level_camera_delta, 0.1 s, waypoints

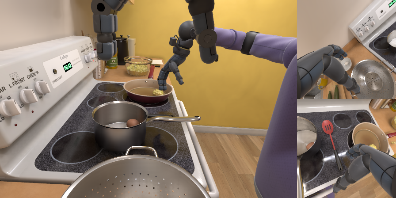R 103 225 657, 14 85 -51, -55 50 67, 83, tips 17 -11 104, 26 92 107, 7 92 107. L 12 25 184, 0 100 0, 100 0 0, 83, tips 17 11 104, 26 -92 107, 7 -92 107. Camera 373, 3 41 91, 100 -7 0

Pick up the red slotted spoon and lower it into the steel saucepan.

R492513492502509495500 L500500500500500500500
